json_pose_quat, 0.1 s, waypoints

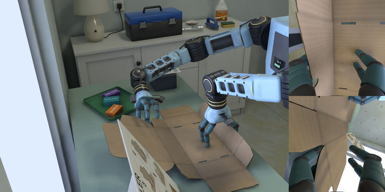R 601 -107 62, 9 92 -39, -25 40 88, 60, tips 19 -38 131, 19 38 131, -19 37 131, -19 -38 131. L 382 19 21, -10 0 -100, 100 0 -10, 89, tips 19 52 131, 19 -53 131, -19 -53 131, -19 52 131. Base. Camera 841 806 661, -22 -86 -46, -96 27 -6
{"right": {"position": [0.601, -0.107, 0.062], "rotation": [0.106, -0.083, 0.829, 0.543], "gripper": 0.060, "thumb": [0.019, -0.038, 0.131], "index": [0.019, 0.038, 0.131], "middle": [-0.019, 0.037, 0.131], "ring": [-0.019, -0.038, 0.131]}, "left": {"position": [0.382, 0.019, 0.021], "rotation": [0.035, -0.707, -0.706, 0.035], "gripper": 0.089, "thumb": [0.019, 0.052, 0.131], "index": [0.019, -0.053, 0.131], "middle": [-0.019, -0.053, 0.131], "ring": [-0.019, 0.052, 0.131]}, "base": [0.000, 0.000, 0.000]}

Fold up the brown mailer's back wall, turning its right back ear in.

{"right": {"position": [0.557, -0.115, 0.092], "rotation": [0.222, -0.326, 0.770, 0.502], "gripper": 0.059, "thumb": [0.019, -0.037, 0.131], "middle": [-0.019, 0.038, 0.131]}, "left": {"position": [0.381, 0.019, 0.013], "rotation": [0.047, -0.708, -0.703, 0.048], "gripper": 0.092, "thumb": [0.019, 0.055, 0.131], "ring": [-0.019, 0.055, 0.131]}}
